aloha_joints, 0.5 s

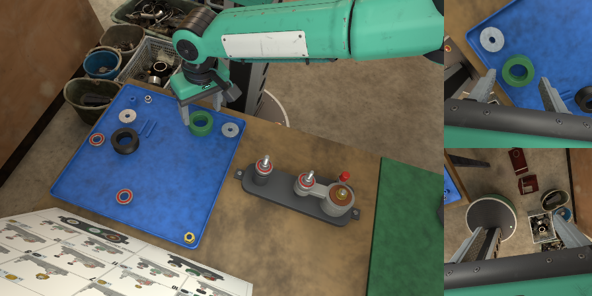R joints 117 76 -84 123 -66 113 -128, 398 -381 1160, 0 0 -100, 0 -100 0, 110. L joints 108 30 -118 124 -87 66 -33, 436 99 904, 0 0 -100, 84 -54 -1, 70. Torso joints 604. Camera 822 317 1472, -48 -20 -85, -44 89 4
[1.884, 0.531, -2.064, 2.169, -1.523, 1.152, -0.578, 0.63, 2.043, 1.329, -1.465, 2.139, -1.145, 1.970, -2.238, 1.00, 0.604]

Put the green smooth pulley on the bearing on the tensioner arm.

[1.858, 0.515, -2.078, 2.163, -1.559, 1.131, -0.556, 0.63, 2.043, 1.330, -1.465, 2.140, -1.144, 1.970, -2.237, 1.00, 0.605]
